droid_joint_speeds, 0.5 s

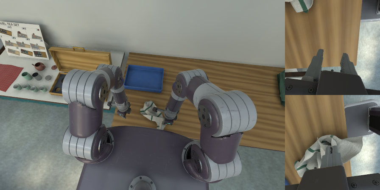R joints -19 33 77 71 31 -1 78, 300 -108 137, -1 -1 -100, -100 0 1, 3. L joints -3 44 77 60 4 -1 -106, 325 176 97, 1 0 -100, -97 25 -1, 40. Torso joints 964. Base. Head 8 62. Camera 6 9 1020, 46 7 -88, 14 -99 0

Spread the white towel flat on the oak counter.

[0.04, 0.67, -1.54, 1.29, -1.04, -0.42, 1.01, 1.00, 0.00, 0.00, 0.00, 0.00, 0.00, 0.00, 0.00, 0.57, 0.000, 0.000, 0.000, 0.000, 0.00, 0.00]
